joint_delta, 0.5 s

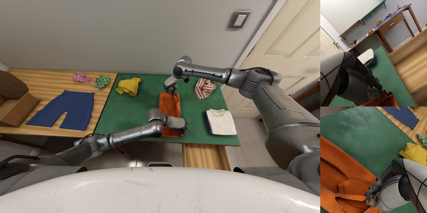R joints 65 38 -72 90 85 -64 -33, 639 -89 904, 1 -28 -96, -5 96 -28, 0, tips 17 44 135, 26 54 136, 9 54 135, -11 52 132. L joints 23 21 -65 117 41 -51 -13, 371 -137 849, 0 -30 -95, -1 95 -30, 0, tips 17 -44 135, 26 -56 136, 7 -53 136, -11 -51 131. Torso joints 812. Base. Head 0 56. Camera 127 0 1498, 56 0 -83, 0 -100 0

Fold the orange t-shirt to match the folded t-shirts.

R526418458442475488493500t505540479i493477488m497488493r500500500 L481537507502550578446500t505461479i494523489m499513493r500500500 B500500500
